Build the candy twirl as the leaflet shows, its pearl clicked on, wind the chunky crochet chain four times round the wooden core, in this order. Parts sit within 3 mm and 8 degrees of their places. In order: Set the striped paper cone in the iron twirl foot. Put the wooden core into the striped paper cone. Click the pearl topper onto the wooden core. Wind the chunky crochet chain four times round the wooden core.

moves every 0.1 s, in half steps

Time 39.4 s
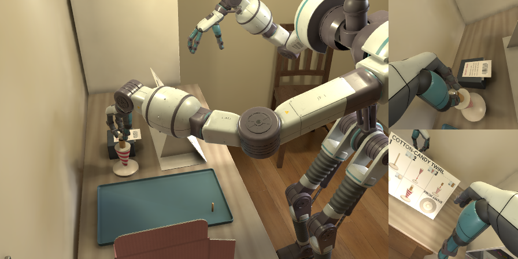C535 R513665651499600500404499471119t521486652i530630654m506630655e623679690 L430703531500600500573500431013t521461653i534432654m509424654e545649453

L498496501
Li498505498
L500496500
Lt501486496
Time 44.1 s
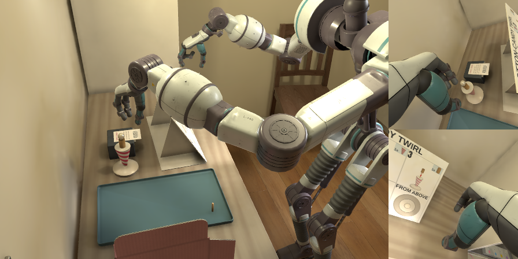C535 R494692659493600500400493495045t522511653i522598647m508554593e624686686 L447672513499600500577501437037t521470653i534413655m509414655e553639428

R505608517501518506500t502510486i503491485 L569442428499492498500
R509610516501518506500t502510483i502491491 L567442429499492498500e551474423
R516608512501520506500t502506486i502491496 L570442430501492497500e555470426
R531604506501520506500t500507492i501490499 L571440427501492497500e556472429
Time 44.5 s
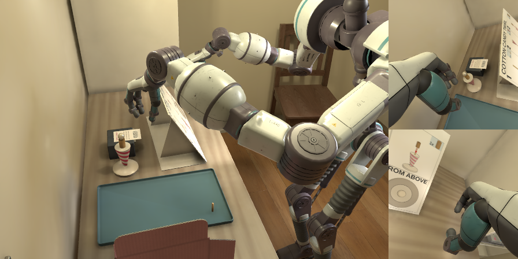C535 R497714662489599501401489508027t524523634i525586635m508554593e635696675 L461660499499600500581501441037t521470653i534413655m509414655e565634412

R545598498502520505500t500508497i501495500 L571440427501492497500e556474434
R558594492502518505500t500510500i501495500 L569440428501492497500
R565586489501518506500t500508500i500497500 L569440428501492497500
R562578488501516506500t500502500 L568440426499492498500
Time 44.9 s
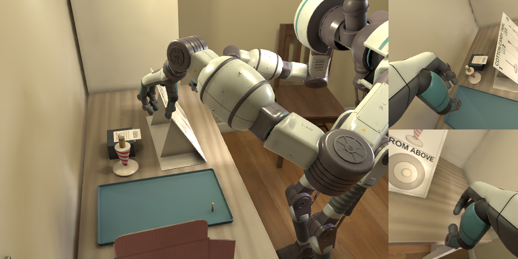C535 R508733660486599503403485521013t524534633i526580635m508554593e652706660 L476648484499600501584501446037t521470653i534413655m509414655e577630398

R558570488502516504500t500501500 L569440428499494498500
R540548491501510502500t500502500 L568440426501492497500e565468449
R520524496t500502500 L566442427501492497500e569466452
R503506501500502500500t500501499i500497499m500500499 L566442427499492498500e570468456
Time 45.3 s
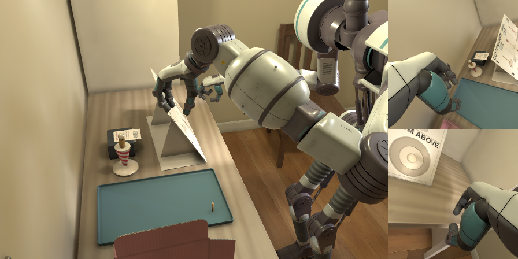C535 R515741659484599504405484526012t524535633i526580635m508554593e663709648 L490635469499600500587501451037t521470653i534413655m509414655e591624387

Rt500501500i500500501m500500499 L567440429499492498500e571470458
Rt500501500i500499500 L566442427501492497500
Rt500501500i500501500m500500501 L568440426501492497500
Rt500501500 L568438426499492498500
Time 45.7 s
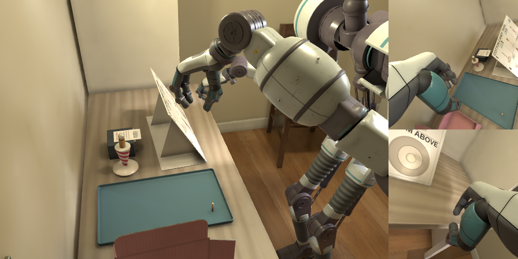C535 R515741659484599504405484527010t524536633i526579635m508554593e662710648 L504623454499600500590501456037t521470653i534413655m509414655e606618379

L568440426499492498500
L563446431501494497500
R500500500 L556450438501494497500e564474481
L538464457
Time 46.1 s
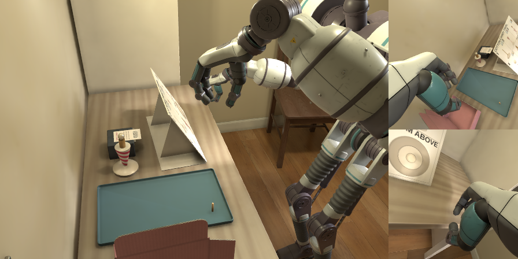C535 R515741659484599504405484527010t524536633i526579635m508554593e662710648 L516612440499600500592501460037t521470653i534413655m509414655e621614374

L517482479
hold
hold
hold
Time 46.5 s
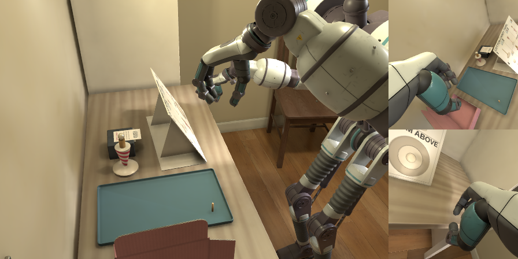C535 R515741659484599504405484527010t524536633i526579635m508554593e662710648 L517611439500600500592500460037t521470653i534413655m509414655e623613373

hold
hold
L502500499
hold
hold
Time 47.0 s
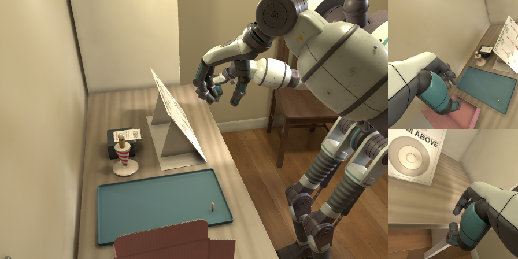C535 R515741659484599504405484527010t524536633i526579635m508554593e662710648 L517611439500600500592500461037t521470653i534413655m509414655e624612373

hold
B500498499
B500495497
B499492495
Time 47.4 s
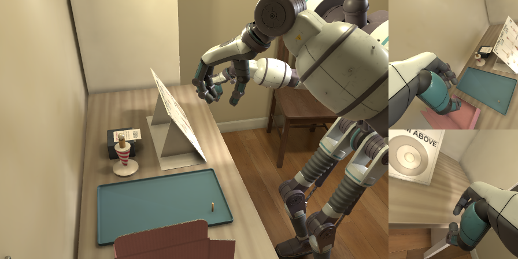C535 R515741660484599504405484527010t524536633i526579635m508554593e663710649 L517611440500600501592500460037t521470653i534413655m509414655e623612374

B499488494
B498485492
B498482491
B498479489
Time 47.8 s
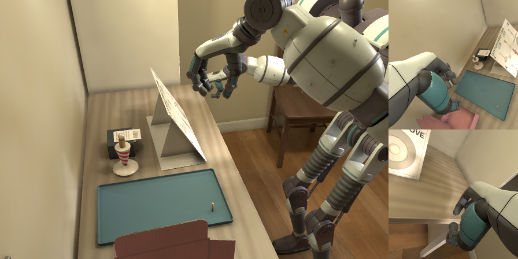C535 R517741670484599504406484530010t524536633i526579635m508554593e664710654 L513611450500600500591500458037t521470653i534413655m509414655e618612380

B498476487
B498474485
B497471484
B497469483
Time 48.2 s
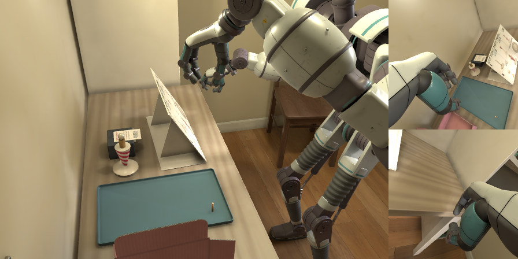C535 R520741687485599505407484534010t524536633i526579635m508554593e666710664 L506611467500600501589500454037t521470653i534413655m509414655e609612392

B496467482
B496465481
B496463481
B496462480
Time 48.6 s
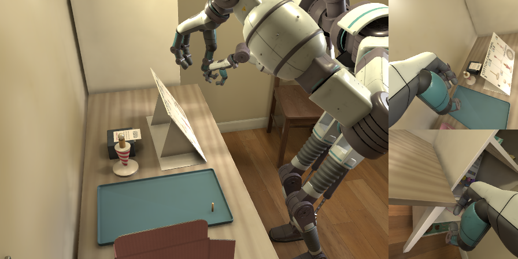C535 R526741708485599506409484539010t524536633i526579635m508554593e670710677 L500611490500600500586500449037t521470653i534413655m509414655e598612409

B496461479
B496460478
B496459478
B496459478
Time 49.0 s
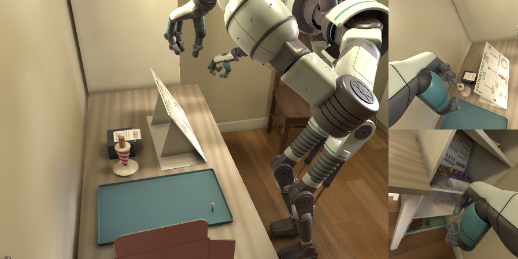C535 R533741733485599507412484544010t524536633i526579635m508554593e675710692 L494611516500600500583500444037t521470653i534413655m509414655e587612429

B496459478
B495459478
B495459478
B496460478
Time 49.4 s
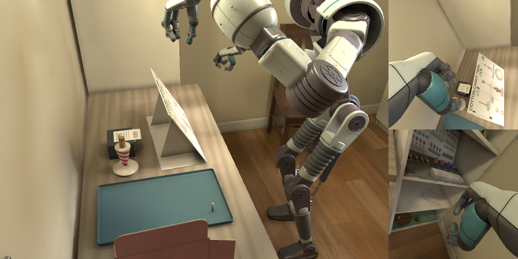C535 R543741757486599508415484550010t524536633i526579635m508554593e682710707 L489611543500600500579500439037t521470653i534413655m509414655e577612450

B496462479
L499500498 B496463480
L500500497500498500500 B496465481
B497466482
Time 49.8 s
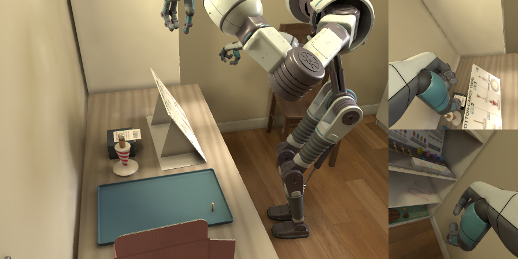C535 R552741777486599508418484555010t524536633i526579635m508554593e688710720 L487611567500600500576500435037t521470653i534413655m509414655e569612470

B497468483
B497471484
B497473485
B498476487
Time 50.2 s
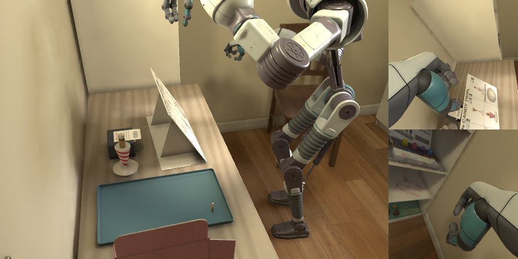C535 R561741794487599509421484559010t524536633i526579635m508554593e694710730 L486611587500600500573500431037t521470653i534413655m509414655e563612486

B498479489
B498482490
B498484491
B499487493
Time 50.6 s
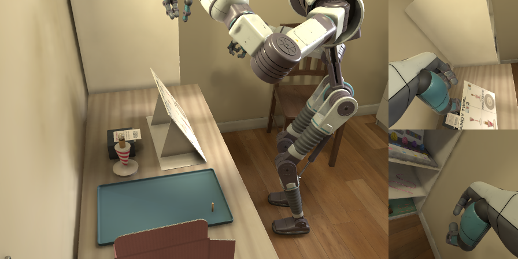C535 R566741803487599509422484561010t524536633i526579635m508554593e698710737 L486611598500600500571500429037t521470653i534413655m509414655e559612497

B499491495
B500495497
hold
hold
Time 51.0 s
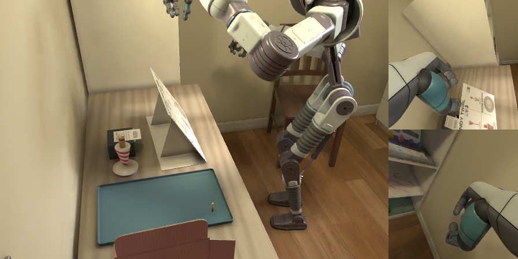C535 R568741806487599510423484561010t524536633i526579635m508554593e700710739 L486611602500600500570500429037t521470653i534413655m509414655e558612500

hold
hold
hold
hold
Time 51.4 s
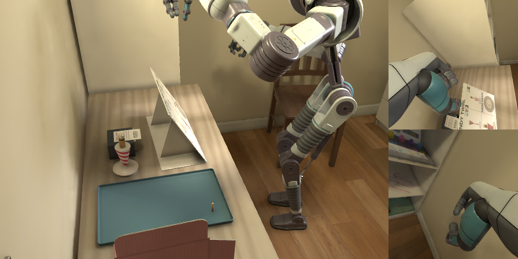C535 R568741805487599510423484561010t524536633i526579635m508554593e700710739 L486611601500600500570500429037t521470653i534413655m509414655e558612500

R503508500 L497512500e493518504
R504522498500500497500e504510501 L496526499500500497500e485542507
R504536498e506522503 L496542499e476564510
R501542499e504530504 L496546502e475574509
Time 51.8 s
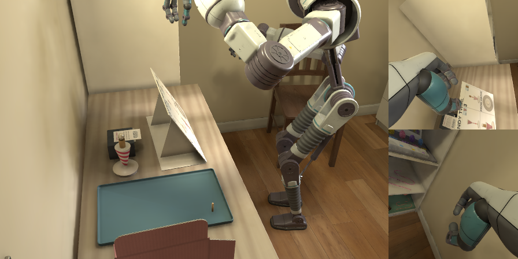C535 R569747805489599510422485561010t524536633i526579635m508554593e700712739 L485618601502600500570499429037t521470653i534413655m509414655e556620501

R501550501e506534503 L500552503e475578509
R501552501e503536500 L501550501e479576508
R500546500e501536501 L503546500e482568507
R500540500e503536503 L501540499e482560507
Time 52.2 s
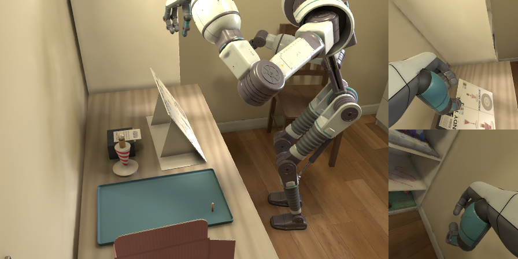C535 R569757805488599509422485561010t524536633i526579635m508554593e701719739 L485628601501600500570499429037t521470653i534413655m509414655e552636502

R499540501e502536504 L500538500e482558507
R499542501e500536503 L501540501e485558507
R497538500e500536503 L501538501e486552506
R499538499e501536501 L500540500e486552506
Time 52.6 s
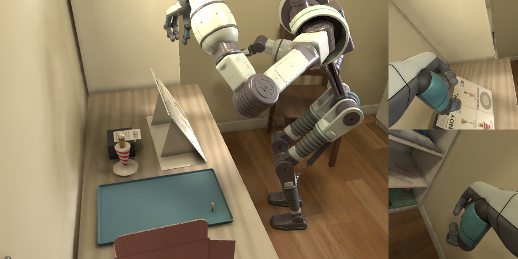C535 R569766805488599510422485561010t524536633i526579635m508554593e701726740 L485636601501600500570499429037t521470653i534413655m509414655e549648503

R500540500e501536501 L500540500e486554506
R499542501e501536501 L500542500e489554506
R497540500e500534503 L501538499e490550504
R497538500e501534501 L501536499e490548504
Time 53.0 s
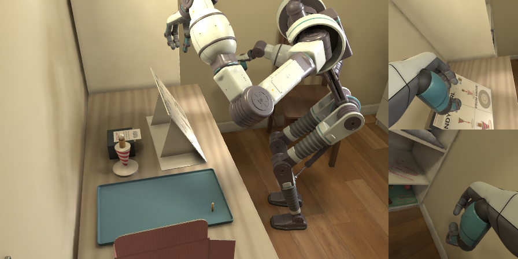C535 R568774805488599510422485561010t524536633i526579635m508554593e702734740 L485645601501600500570499429037t521470653i534413655m509414655e547659504

R500538500e501534501 L501538501e490548504
R500540500e503536500 L501540501e490550504
R499542499e501536499 L500540500e490552504
R497542500e501534499 L500540500e490552504
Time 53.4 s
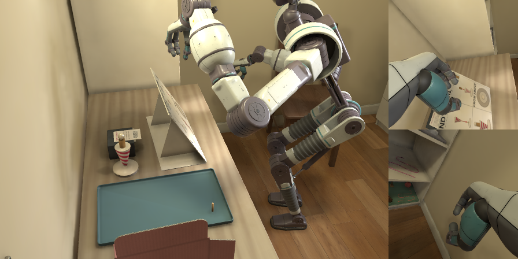C535 R568783805488599510422485561010t524536633i526579635m508554593e702741740 L485653601501600500570499429037t521470653i534413655m509414655e545669505

R497540500500500503500e501532499 L500538500e492550506
R499534501e501532501 L500532500499500501500e489546506
R500526500e502530504 L500524500e486542509
R497512500e500518506 L501512501e487528507
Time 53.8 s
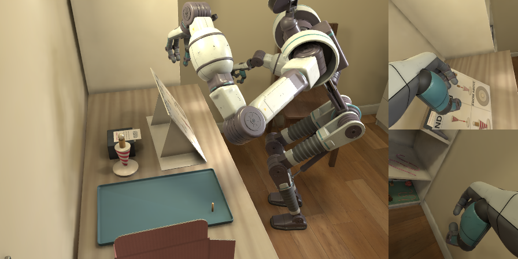C535 R568789805487599510423484561010t524536633i526579635m508554593e702748740 L485659601500600500570500429037t521470653i534413655m509414655e542679507

L501502501e494512503
L500500500500500500500e499504501
hold
hold
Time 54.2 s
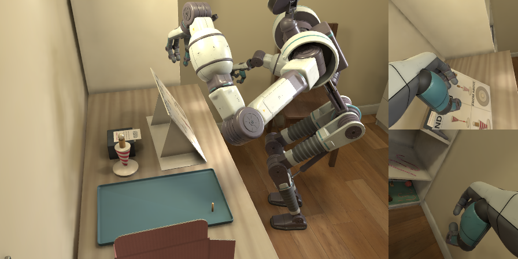C535 R568789805487599510423484561010t524536633i526579635m508554593e702749741 L485659601500600500570500429037t521470653i534413655m509414655e541680507

L500502500
R486506497
R459514497500498500500
R431524495501496501500
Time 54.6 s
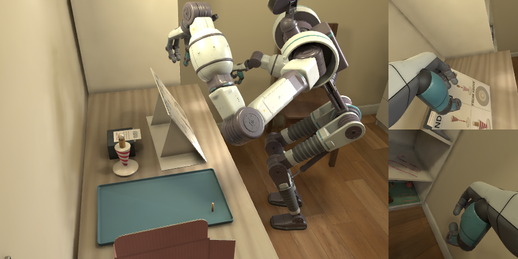C535 R562791805486599510422483560010t524536633i526579635m508554593e699751742 L486659601500600500570500429037t521470653i534413655m509414655e541680507

R412532494501494501500
R404536491501492501500
R401536491503492500500
R401538491501494501500
